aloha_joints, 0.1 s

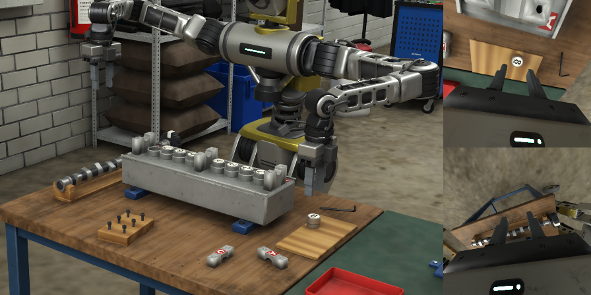R joints 133 70 -124 109 -75 92 -56, 390 -350 227, 0 0 -100, -100 0 0, 40. L joints 105 83 -112 109 90 -83 -56, 371 406 110, 0 0 -100, -99 -13 0, 42. Torso joints 394. Base. Camera 1742 1293 738, -72 -62 -31, -66 75 4
[1.828, 1.442, -1.947, 1.906, 1.564, -1.446, -0.982, 0.38, 2.321, 1.230, -2.165, 1.899, -1.310, 1.613, -0.969, 0.36, 0.394, 0.000, 0.000, 0.000]

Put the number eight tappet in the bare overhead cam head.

[1.766, 1.442, -1.972, 1.889, 1.528, -1.365, -0.993, 0.38, 2.320, 1.230, -2.165, 1.899, -1.310, 1.613, -0.970, 0.36, 0.394, 0.000, 0.000, 0.000]
